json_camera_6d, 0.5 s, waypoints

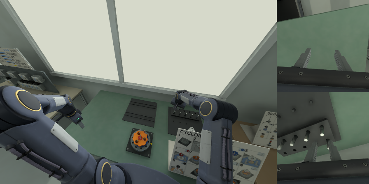R 349 147 850, 15 57 81, -85 -34 39, 28. L -406 221 634, 0 76 65, -87 -32 37, 60. Base. Camera 762, 0 -76 -65
{"right": {"position": [0.349, 0.147, 0.850], "rotation": [-0.499, 0.751, -0.432, -0.854, -0.340, 0.395], "gripper": 0.028}, "left": {"position": [-0.406, 0.221, 0.634], "rotation": [-0.494, 0.566, -0.660, -0.869, -0.323, 0.373], "gripper": 0.060}, "base": [0.000, 0.000, 0.000]}

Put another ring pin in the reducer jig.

{"right": {"position": [0.406, 0.128, 0.877], "rotation": [-0.506, 0.751, -0.424, -0.849, -0.348, 0.398], "gripper": 0.028}, "left": {"position": [-0.405, 0.221, 0.634], "rotation": [-0.494, 0.566, -0.660, -0.869, -0.324, 0.373], "gripper": 0.060}, "base": [0.000, 0.000, 0.001]}
